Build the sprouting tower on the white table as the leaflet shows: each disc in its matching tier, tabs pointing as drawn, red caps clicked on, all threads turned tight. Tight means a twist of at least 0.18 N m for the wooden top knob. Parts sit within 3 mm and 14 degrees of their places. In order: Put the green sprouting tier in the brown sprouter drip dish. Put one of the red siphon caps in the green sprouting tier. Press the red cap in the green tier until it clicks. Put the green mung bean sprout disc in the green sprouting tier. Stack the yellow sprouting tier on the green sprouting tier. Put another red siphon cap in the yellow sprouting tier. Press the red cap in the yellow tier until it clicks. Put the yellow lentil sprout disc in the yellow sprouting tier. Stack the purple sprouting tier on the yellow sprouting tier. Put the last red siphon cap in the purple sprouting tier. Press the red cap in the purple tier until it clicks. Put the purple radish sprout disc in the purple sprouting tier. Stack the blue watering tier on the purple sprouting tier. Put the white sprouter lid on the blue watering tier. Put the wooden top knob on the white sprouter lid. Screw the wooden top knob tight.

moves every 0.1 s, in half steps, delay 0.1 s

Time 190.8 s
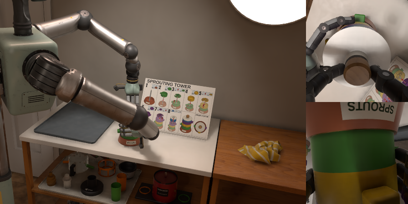C524 R486711654455534582412500452104t500437646i523557647m500558647r477558647e492638536 L484684657500600500493500600029t500525644i523418644m500478646r477415642e419575671

L498498499502608501500
L498498499500606500500e505502496
L498498499500606500500e501512503
L498498499500606500500e503508499
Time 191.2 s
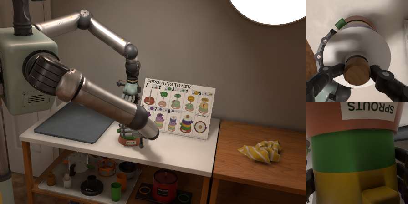C524 R486711654455534582412500452104t500437646i523557647m500558647r477558647e492638536 L484684657500600500566500575029t500525644i523422645m500478646r477414642e419574670

L497498498502606501500e505502496
L497498498502606501500e505502496
L498498499500608500500e505502496
L498498499500606500500e504506498
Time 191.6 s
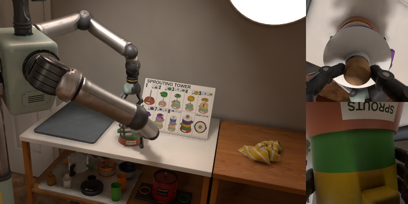C524 R486711654455534582412500452104t500437646i523557647m500558647r477558647e492638536 L484684657500600500600500505029t500525644i523422645m500478646r477414642e419575671

L498498496500606500500e505502496
L497498498500608500500e505502496
L497498498500606500500e504504498
L497498498500606500500e505502496
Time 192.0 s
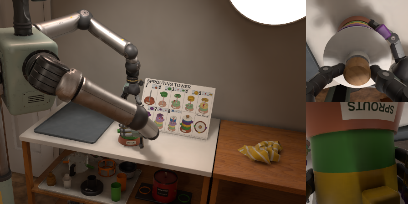C524 R486711655455534582412500452104t500437646i523557647m500558647r477558647e492638536 L484684657500600500573500432029t500525644i523422645m500478646r477414642e419574671

L497498498502606501500e508508495
L497498498502606501500
L497498498499600502500
L497498498499562502500
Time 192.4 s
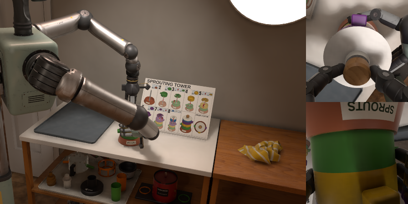C524 R486711655455534582412500452104t500437646i523557647m500558647r477558647e492638536 L484684657500600500503500400029t500524644i523422645m500477646r477414642e419574670

L497498498500522500500
hold
hold
Lt500494498m500510497r500499499
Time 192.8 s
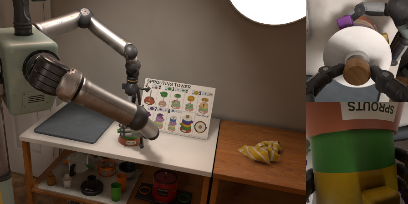C524 R486711654455534582412500452104t500437646i523557647m500558647r477558647e492638536 L484684657500600500475500403029t500524644i523422645m500477646r477413642e420572669

L497498498500496500500t500499500m500501500r500499500
L497498498500494500500t500501500m500499500
L498498499500494500500t500501500
L498498499500494500500t500501500m500500499
L498498499500488500500t500502500i500498499m500499500
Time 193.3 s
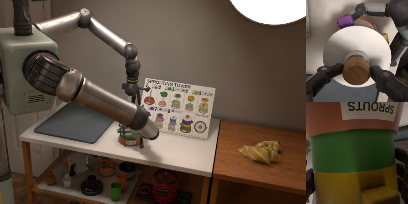C524 R486711654455534582412500452104t500437646i523557647m500558647r477558647e492638536 L484684657500600500478500402033t500526644i523422645m500475647r477414642e420572669

L498498499500452500500t500506500i500497499m500495500
L498498499501414498500t500506500i500487493m500493500r500492494
L497500498501396498500i500486492m500495500r500489492
L496500500501392498500i500483489r500489492
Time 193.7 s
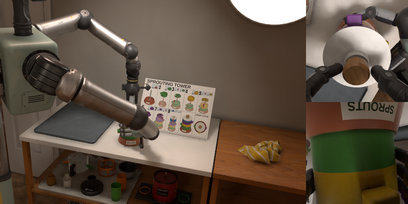C524 R486711654455534582412500452104t500437646i523557647m500558647r477558647e492638536 L484684656500600500512500401040t500530645i523418643m500471646r477412640e419575670

L497498501500396500500r500491493
L498498499498396499500i500491493r500494495
L498498499501394498500i500495495
L497500498501392498500
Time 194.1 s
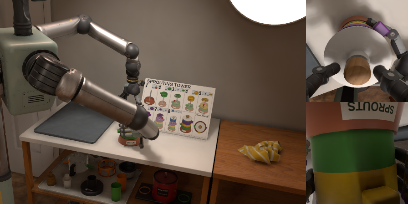C524 R486711654455534582412500452104t500437646i523557647m500558647r477558647e492638536 L484684657500600500579500439045t500532645i523401633m500469646r477400631e418581674

L498498499501394498500i500497498r500499499e504508498
L498498499500392500500i500496496r500499499
L499498497500394500500i500496496e505502496
L497500498500394500500i500498498e505504496
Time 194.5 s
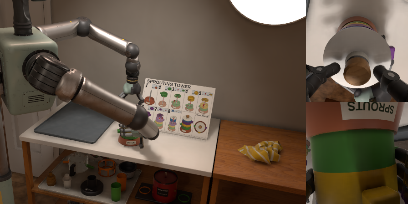C524 R486711654455534582412500452104t500437646i523557647m500558647r477558647e492638536 L484684657500600500599500515045t500532645i523399631m500469646r477398630e417584674

L498498499501392498500e506498494
L496498500501394498500
L497498498501394498500e505502496
L498498499500392500500e506498494
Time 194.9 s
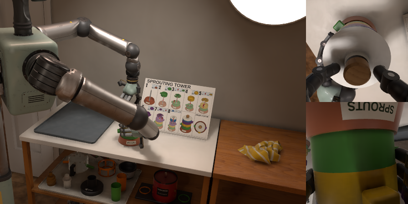C524 R486711654455534582412500452104t500437646i523557647m500558647r477558647e492638536 L484684657500600500559500581045t500532645i523397629m500469646r477397629e417585675

L499496497498396499500e507494492
L498498499500394500500
L497498501501392498500e505504496
L496500500501392498500e505504496
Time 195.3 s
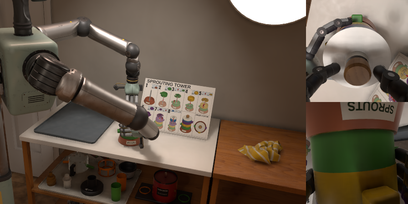C524 R486711654455534582412500452104t500437646i523557647m500558647r477558647e492638536 L484684657500600500483500599045t500532645i523397629m500469646r477397629e417584674

L497498498501394498500e505502496
L497498498500394500500e505502496
L498498499499394497500e506500494
L498498499499394497500e501500498
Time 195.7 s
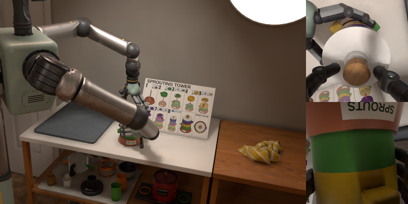C524 R486711654455534582412500452104t500437646i523557647m500558647r477558647e492638536 L484684657500600500418500557045t500532645i523397629m500469646r477397629e417584674

L497498498501394498500e505504496
L498498499500392500500e504504498
L498498499498396499500e505502496
L497500498500402500500
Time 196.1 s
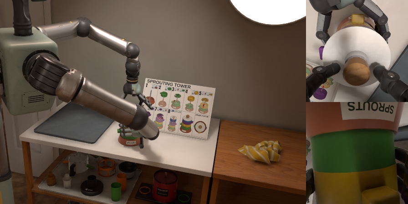C524 R486711654455534582412500452104t500437646i523557647m500558647r477558647e492638536 L484684657500600500402500480045t500532645i523397629m500469646r477397629e417584674

L497498498501436498500
hold
hold
hold
